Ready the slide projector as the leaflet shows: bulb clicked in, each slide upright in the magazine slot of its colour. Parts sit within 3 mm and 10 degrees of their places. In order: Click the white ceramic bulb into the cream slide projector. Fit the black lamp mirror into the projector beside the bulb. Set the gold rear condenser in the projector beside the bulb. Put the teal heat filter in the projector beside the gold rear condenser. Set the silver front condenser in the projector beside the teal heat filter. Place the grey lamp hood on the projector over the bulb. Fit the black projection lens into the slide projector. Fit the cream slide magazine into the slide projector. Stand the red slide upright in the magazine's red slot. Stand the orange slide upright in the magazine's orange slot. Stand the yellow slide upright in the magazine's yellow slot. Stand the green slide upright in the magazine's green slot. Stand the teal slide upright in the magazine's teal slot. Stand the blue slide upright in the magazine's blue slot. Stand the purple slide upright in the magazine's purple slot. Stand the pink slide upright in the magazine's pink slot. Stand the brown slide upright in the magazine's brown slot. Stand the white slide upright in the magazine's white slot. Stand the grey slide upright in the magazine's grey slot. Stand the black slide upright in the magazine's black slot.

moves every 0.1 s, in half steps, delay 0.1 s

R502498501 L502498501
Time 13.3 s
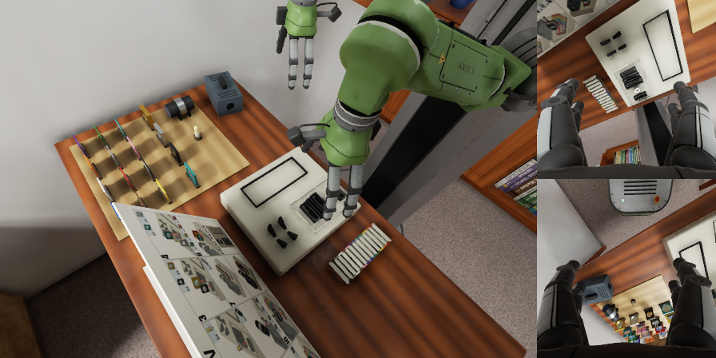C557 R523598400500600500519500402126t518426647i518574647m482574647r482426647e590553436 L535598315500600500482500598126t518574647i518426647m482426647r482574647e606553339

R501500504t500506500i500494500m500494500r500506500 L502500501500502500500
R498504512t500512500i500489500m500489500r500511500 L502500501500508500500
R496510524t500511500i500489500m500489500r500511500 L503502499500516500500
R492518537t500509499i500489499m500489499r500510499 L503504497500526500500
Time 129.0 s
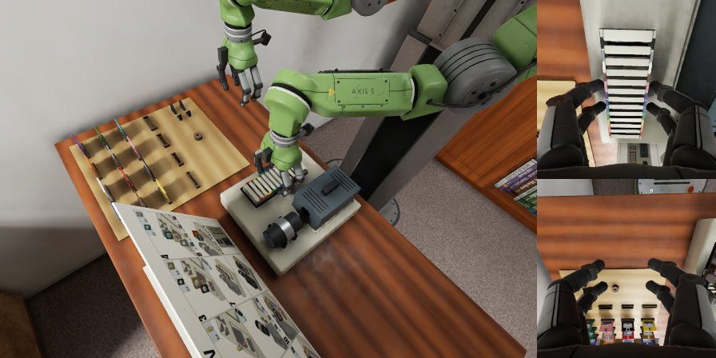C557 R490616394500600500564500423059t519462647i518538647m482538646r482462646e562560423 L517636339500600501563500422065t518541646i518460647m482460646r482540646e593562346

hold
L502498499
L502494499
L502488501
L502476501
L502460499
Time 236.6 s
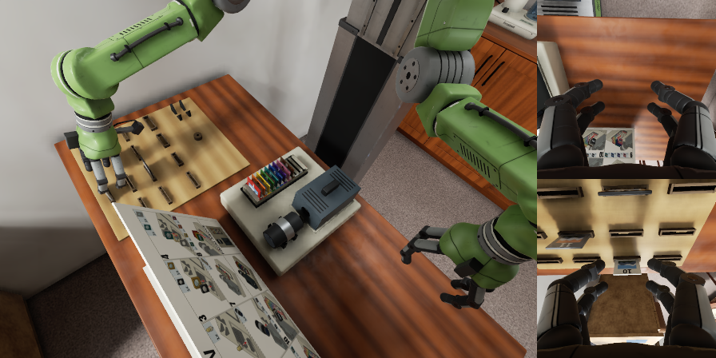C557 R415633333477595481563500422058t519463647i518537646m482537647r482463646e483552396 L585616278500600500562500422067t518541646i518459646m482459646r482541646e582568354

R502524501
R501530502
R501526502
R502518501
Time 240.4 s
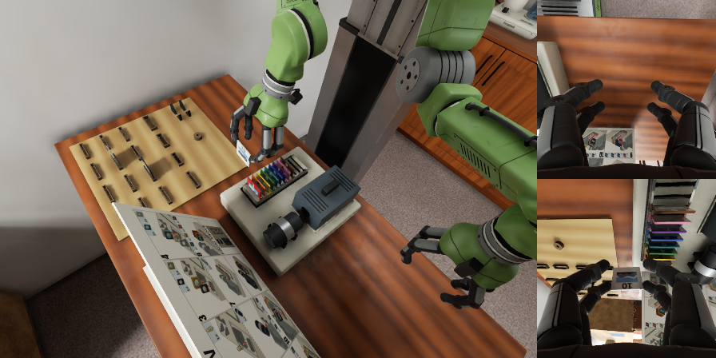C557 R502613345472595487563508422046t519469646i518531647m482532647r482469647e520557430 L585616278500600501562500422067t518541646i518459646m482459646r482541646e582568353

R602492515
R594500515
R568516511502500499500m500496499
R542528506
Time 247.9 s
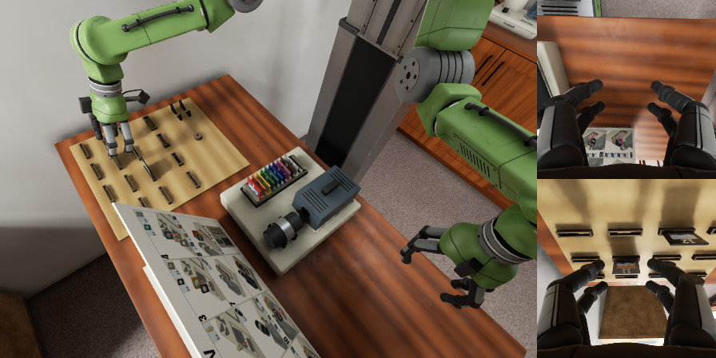C557 R412633358477595481564500423059t519462646i518537647m482537646r482462647e490558411 L585616278500600500562500422067t518541646i518459646m482459646r482541646e582568353

hold
R503506503
R503514503
R503524503
R501528502500502500500
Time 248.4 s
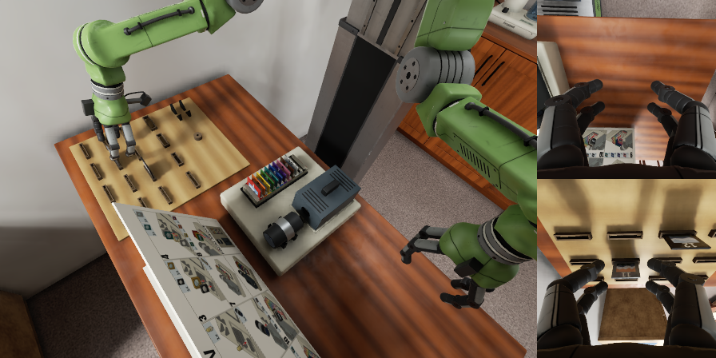C557 R412636358477595481564500423059t519462646i518537647m482537646r482462647e490558411 L585616278500600500562500422067t518541646i518459646m482459646r482541646e582568353

R501524502
R501516502
R501508502
hold
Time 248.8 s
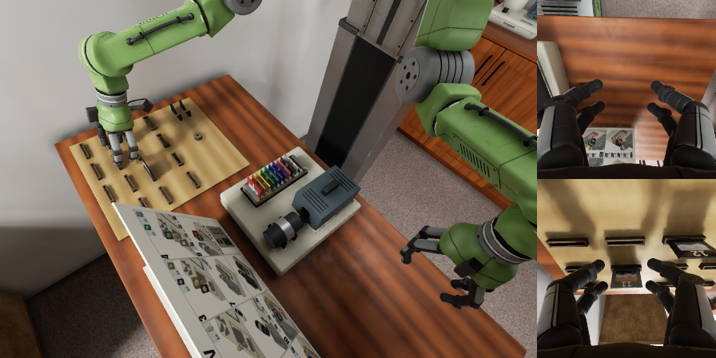C557 R412640358477596481563500422059t519462646i518537647m482537646r482462647e489559411 L585616278500600500562500422067t518541646i518459646m482459646r482541646e582568353

hold
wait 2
Rt500505500i500495500m500495500r500505500
hold
Rt500505500i500495500m500495500r500505500
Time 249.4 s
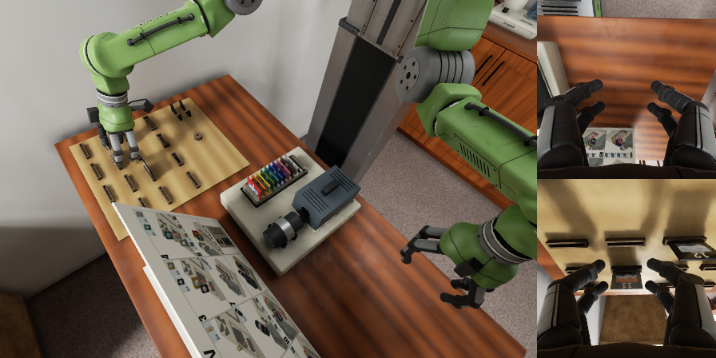C557 R413641358477596481563500422055t519464647i518535647m482535647r482464647e489559411 L585616278500600500562500422067t518541646i518459646m482459646r482541646e582568353

Ri500496499r500504499
Rt500506499i500491498m500491499r500509498
Rt500501500i500498500m500498500r500502500
R502496501i500501500m500499500
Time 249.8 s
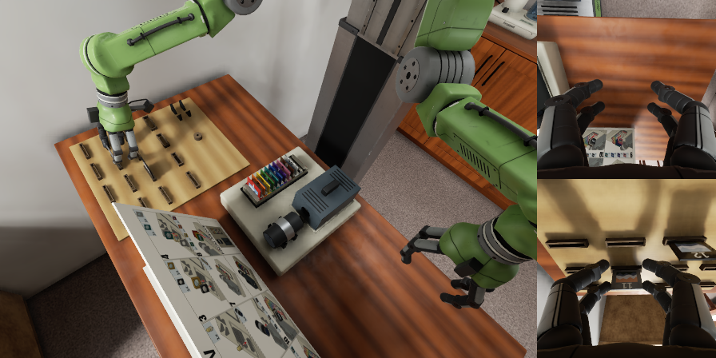C557 R413641358477596481563500422041t519470646i518528646m482531647r482468646e489559411 L585616278500600500562500422067t518541646i518459646m482459646r482541646e582568353

R502488501i500504501
R502472501
R504454501
R523448500
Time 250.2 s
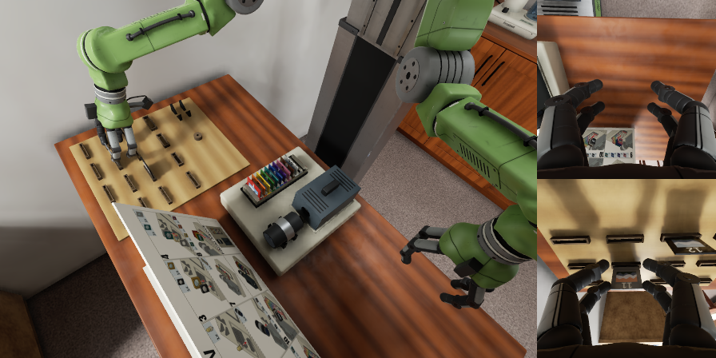C557 R413635358477595481563500422046t519469647i518531647m482532647r482468647e490559411 L585616278500600500562500422067t518541646i518459646m482459646r482541646e582568353

R548448499
R576456497502500501500r500502500
R595464496e568512530
R606472495502500501500r500503499e569514535
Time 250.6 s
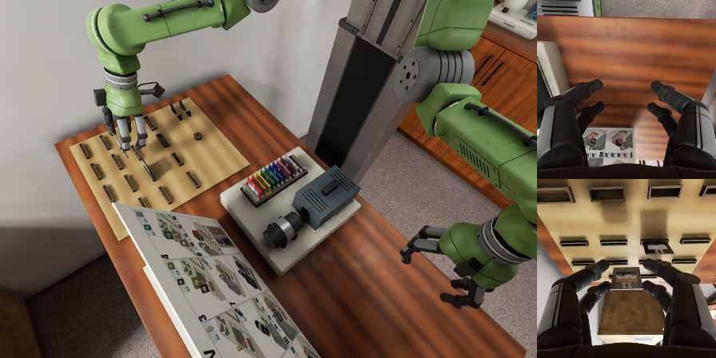C557 R425626357476595482563501422046t519469647i518531647m482532647r482468647e499559415 L585616278500600500563500422067t518541646i518459646m482459646r482541646e582568353

R608476494502500501500
R610480495502500501500m500498500
R610482495502500501500
R610484495502500501500
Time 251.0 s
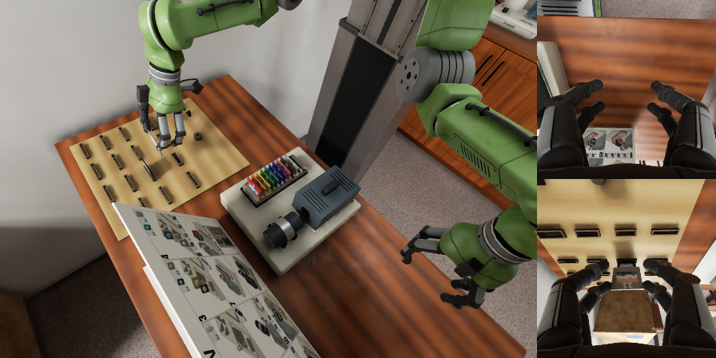C557 R448621356474595483563503422046t519469647i518531647m482532647r482469646e513561424 L585616278500600501563500422067t518541646i518459646m482459646r482541646e582568353

R610486495502498501500
R609486497m500497499
R610486495502500499500
R610486495504500499500
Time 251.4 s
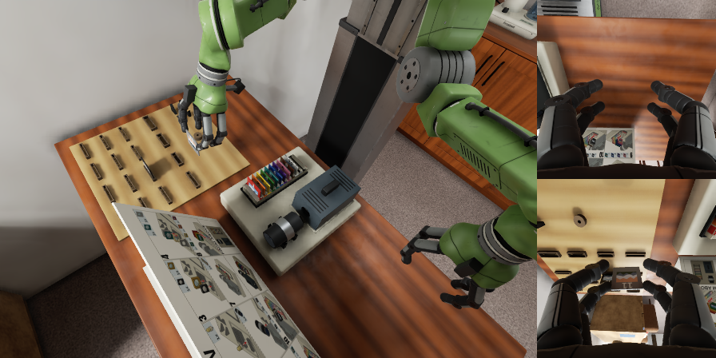C557 R472617355473595485563505423046t519469647i518531647m482532647r482469646e521560433 L585616278500600501562500422067t518541646i518459646m482459646r482541646e582568353

R610488495m500497500
R612490495502500501500
R612488495502500501500r500503500
R610488495502500499500
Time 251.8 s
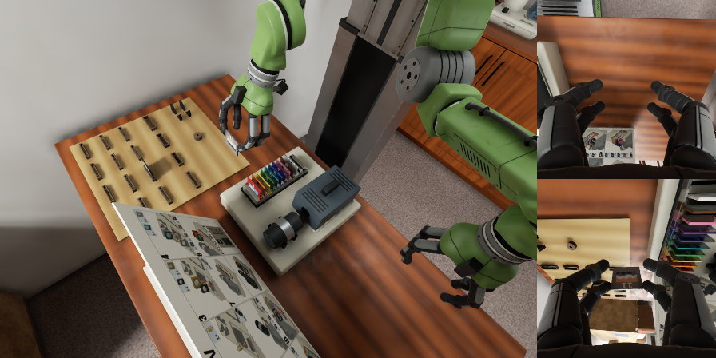C557 R495615353471595487563508423046t519469647i518531647m482532647r482468646e521557438 L585616278500600500562500422067t518541646i518459646m482459646r482541646e582568353

R612492495502500499500m500496499
R610494495502500501500
R607496496504500499500
R595502496
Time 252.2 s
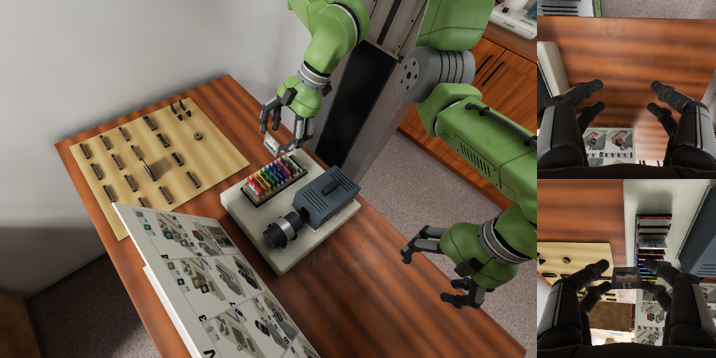C557 R519613352470595488563510423046t519469647i518531647m482531646r482468647e519555435 L585616278500600500562500422067t518541646i518459646m482459646r482541646e582568353

R574512497502500499500
R546526499
R519536499
R504534501m500497500r500504500
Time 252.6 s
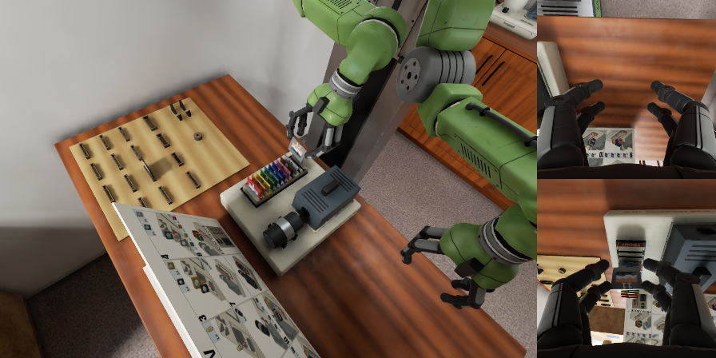C557 R532616351470595490562512423046t519469647i518531647m482531646r482468647e521555429 L586616278500600500562500422067t518541646i518459646m482459646r482541646e582568353

R499524502
R499516504
Rr500504499
R501502502
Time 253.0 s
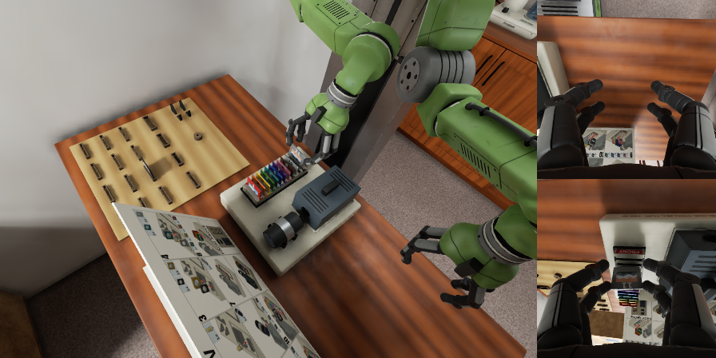C557 R532621351470595490563511423046t519469647i518531647m482532647r482469647e521556429 L585616278500600500562500422067t518541646i518459646m482459646r482541646e582568353

hold
hold
Rm500496499
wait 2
Rm500496499
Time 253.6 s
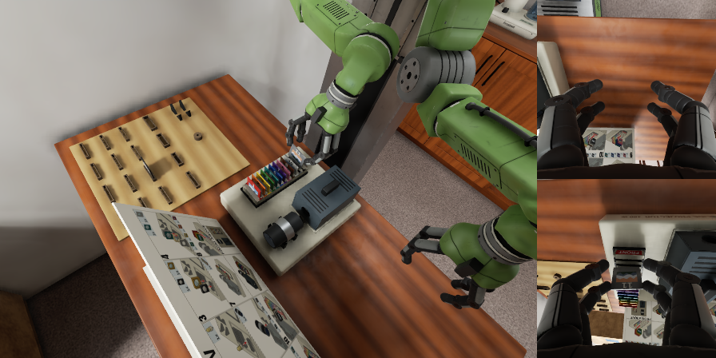C557 R532622351471595490563511423046t519469647i518531647m482532647r482469647e521556429 L586616278500600500562500422067t518541646i518459646m482459646r482541646e582568353

Rr500504499
R499500502
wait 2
R496506499
R495512496498500501500
R497512497
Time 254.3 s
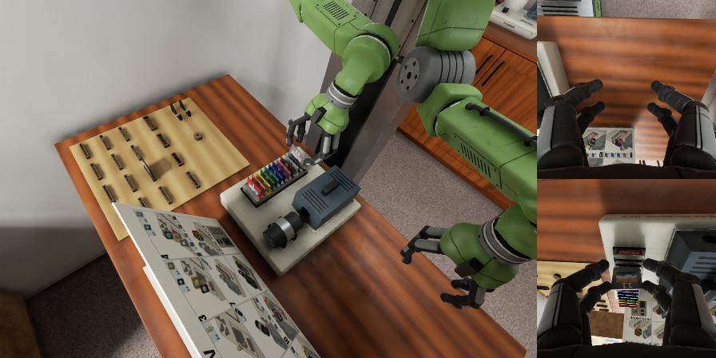C557 R532623351470595490563511423046t519469647i518531647m482532646r482469647e521557429 L586616278500600500562500422067t518541646i518459646m482459646r482541646e582568353

R501510498
R502508499
R502504499m500495499
R502504501497500497500
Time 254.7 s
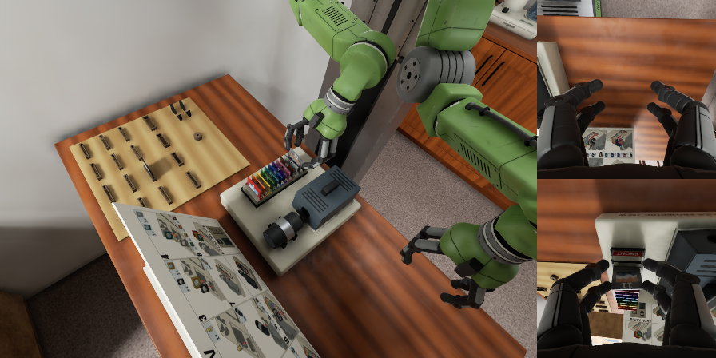C557 R532625350470595489563511423046t519469647i518531647m482532646r482469647e521557428 L586616278500600500562500422067t518541646i518459646m482459646r482541646e582568353

R499508502495500494500m500495500
R496512505492500493500
R496514507492500493500
R496514507492500493500
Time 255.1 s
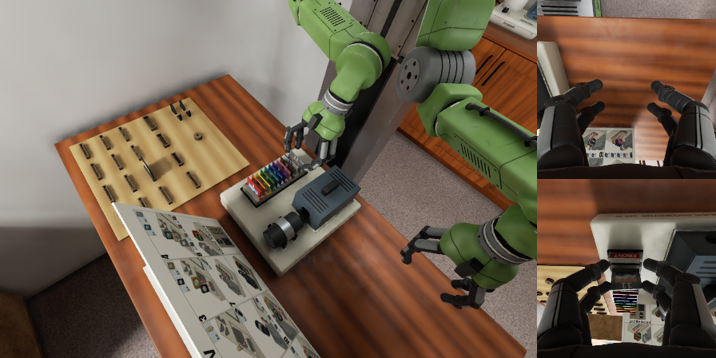C557 R532626350473595486563506422046t519469647i518531647m482531647r482468647e520558430 L586616278500600501562501422067t518541646i518459646m482459646r482541646e582568353

R496512507492500493500m500496499
R496508505r500505499
R499504504
hold
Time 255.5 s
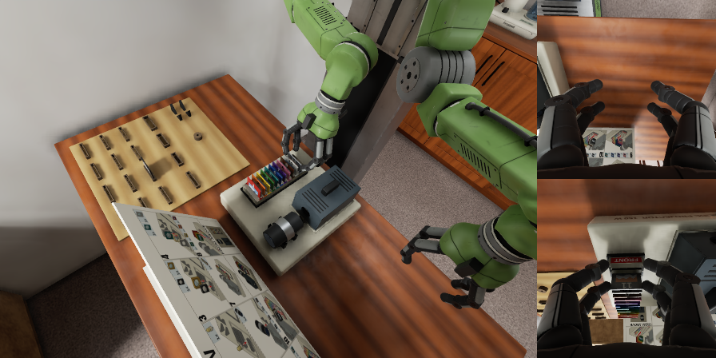C557 R531629351477595481563500422046t519469647i518531647m482531647r482468646e519559434 L586616278500600500562500422067t518541646i518459646m482459646r482541646e582568353

hold
hold
Rt500494500i500506500m500503499r500499500
R500498500m500504499r500497500
R500492500m500505499r500496500
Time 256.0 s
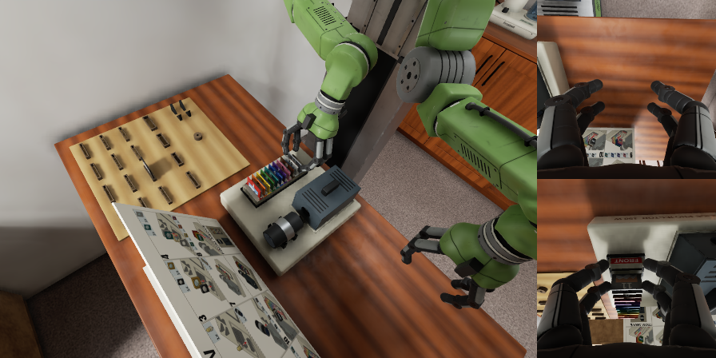C557 R531629351477595481563500422048t519468647i518532647m482532647r482468646e519559435 L586616278500600500562500422067t518541646i518459646m482459646r482541646e582568353

R499484502m500504500r500496500
R499468502r500496500
R498456501m500502501
R479460500501500498500
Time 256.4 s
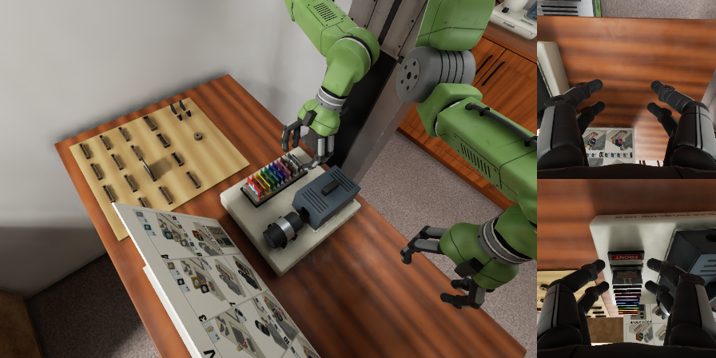C557 R531624351477595481563499422058t519463646i518537647m482537646r482464646e519557435 L586616278500600500562500422067t518541646i518459646m482459646r482541646e582568353

R458472502503500497500
R433484501505500497500
R415492500506500495500
R402500499506500493500
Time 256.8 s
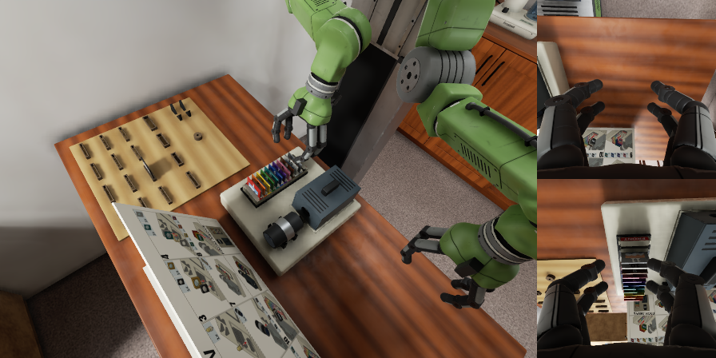C557 R523619351479596483563500422058t519463646i518537647m482538647r482463646e519556437 L586616278500600500562501422067t518541646i518459646m482459646r482541646e582568353

R396506499506500495500
R394508500506500495500
R396508501506500495500
R394510500506500495500
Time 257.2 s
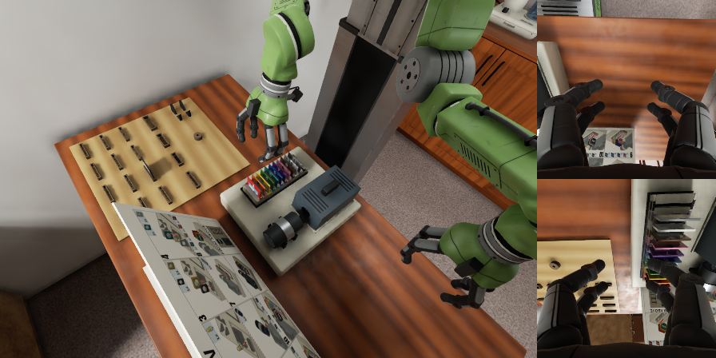C557 R501620351485598487563500423058t519463646i518537647m482538647r482463646e521557435 L585616278500600500562500422067t518541646i518459646m482459646r482541646e582568353

R394510498506502493500
R394510498506502493500
R394512500506500495500
R394512500506500495500
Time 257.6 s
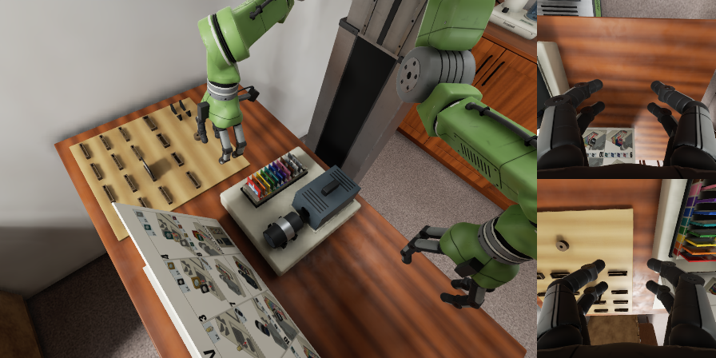C557 R478622350491599491563499422058t519463646i518537647m482538647r482463646e517558425 L585616278500600500562500422067t518541646i518459646m482459646r482541646e582568353

R396512499506500495500
R396514499506500495500
R400514500506500495500
R411514499505500497500
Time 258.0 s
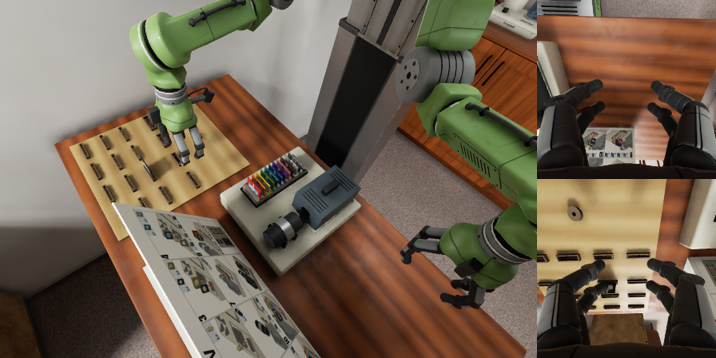C557 R456626350496600495563499422058t519463647i518537647m482538647r482463646e506557413 L585616278500600500562500422067t518541646i518459646m482459646r482541646e582568353

R427514500505500497500
R448514501
R463514500502500501500
R479514500
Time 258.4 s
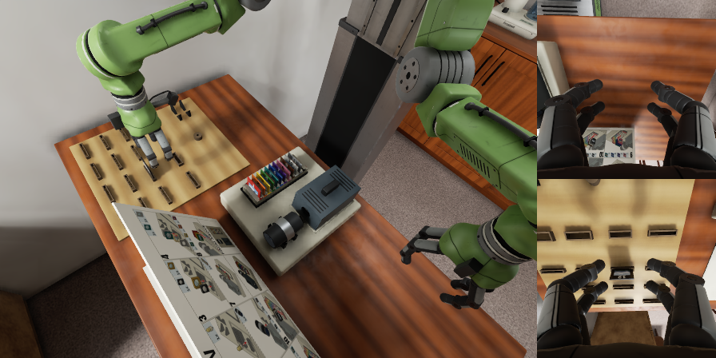C557 R439629350499600499563499422058t519463646i518537647m482538647r482463646e494554405 L585616278500600500562500422067t518541646i518459646m482459646r482541646e582568353

R489510501500500500500
R499508502
R500502500
hold
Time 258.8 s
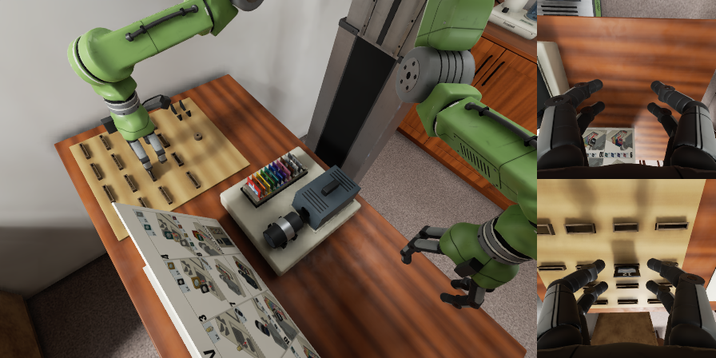C557 R436632350500600500563500422058t519463646i518537647m482538647r482463646e491554403 L585616278500600500562500422067t518541646i518459646m482459646r482541646e582568354

hold
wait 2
R501506502
R503514503
R503524505
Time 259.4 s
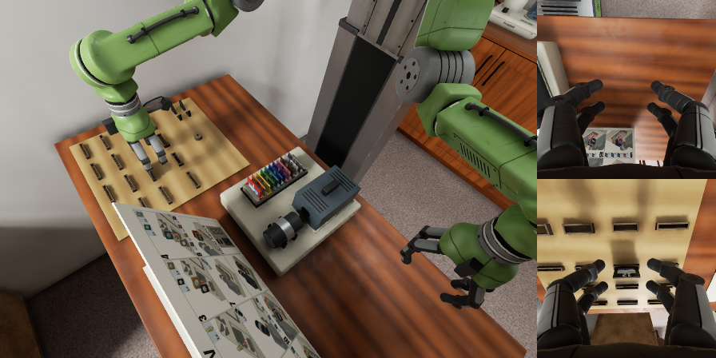C557 R436633350500600500563500422058t519463646i518537647m482538647r482463646e491554403 L585616278500600500562500422067t518541646i518459646m482459646r482541646e582568353

R501530502
R501526502
R500514500
R501508502
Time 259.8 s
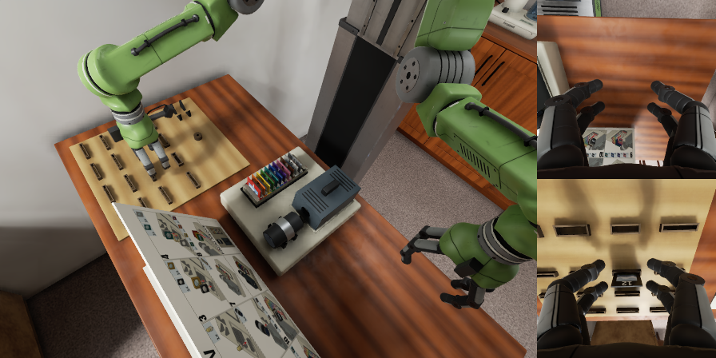C557 R436639350500600500563500422058t519463647i518537647m482538647r482463646e490555402 L585616278500600500562500422067t518541646i518459646m482459646r482541646e582568353

hold
R501500502
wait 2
Rt500505500i500495500m500495500r500505500
hold
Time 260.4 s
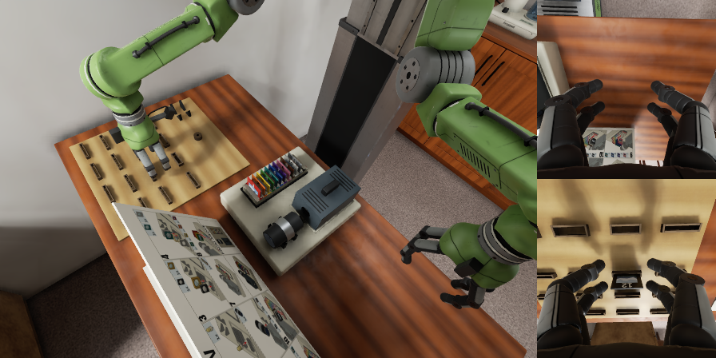C557 R436639350500600500563500423058t519463646i518537647m482538647r482463646e490555402 L585616278500600500562500422067t518541646i518459646m482459646r482541646e582568354

Rt500505500i500495500m500495500
Ri500497500m500496500r500503500
Rt500506499i500491499m500491499r500509499
Rt500501500i500498500m500498500r500502500
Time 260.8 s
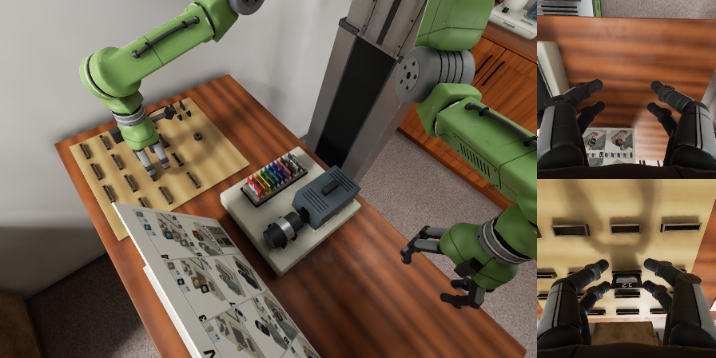C557 R436639350500600500563500422048t519468647i518532647m482533647r482467646e490555402 L585616278500600500562500422067t518541646i518459646m482459646r482541646e582568353

R501494502i500501500
R501486502
R504474501
R508460500e510500507
